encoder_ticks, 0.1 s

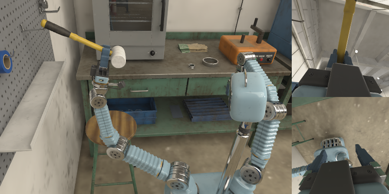R joints -45 14 -29 60 -14 114 12, 424 -202 839, 0 0 -100, 0 -100 0, 94. L joints -113 -56 -2 68 -28 20 8, 163 541 1225, 0 -21 98, -100 0 0, 23. Torso joints 134. Camera -681 501 1571, 82 -12 -55, -12 -99 4
1534,2203,1723,2725,1890,3343,2183,94,768,1412,2022,2822,1727,2278,2134,23,134

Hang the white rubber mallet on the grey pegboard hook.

1534,2203,1723,2726,1890,3342,2184,94,769,1402,2023,2830,1728,2278,2134,0,134
